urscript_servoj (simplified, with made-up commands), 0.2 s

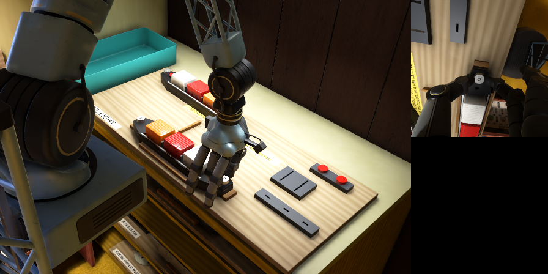R joints -21 42 -33 138 77 22 99, 480 -68 75, 1 0 -100, -100 1 -1, 19, tips 0 -23 175, 30 95 176, 0 20 178, -30 95 176. Torso joints 637. Base. Camera -222 -559 827, 63 50 -60, 64 -76 4
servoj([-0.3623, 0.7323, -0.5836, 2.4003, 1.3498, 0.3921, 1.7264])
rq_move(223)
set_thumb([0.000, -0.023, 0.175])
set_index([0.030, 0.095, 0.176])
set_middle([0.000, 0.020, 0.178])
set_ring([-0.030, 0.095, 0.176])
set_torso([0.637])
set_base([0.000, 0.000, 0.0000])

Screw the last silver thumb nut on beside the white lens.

servoj([-0.4079, 0.7501, -0.6305, 2.4015, 1.3697, 0.4209, 2.0514])
rq_move(247)
set_thumb([0.000, -0.021, 0.175])
set_middle([0.000, 0.016, 0.177])
set_base([0.000, 0.000, 0.0001])
